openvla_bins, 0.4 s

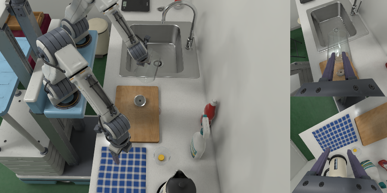R -90 226 955, -1 56 83, 51 -71 49, 58. L 5 -177 1253, 15 6 99, 95 25 -16, 22. Camera 2110, 1 -56 -83

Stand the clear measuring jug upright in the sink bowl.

128 128 128 128 128 128 186 142 86 147 74 107 124 0
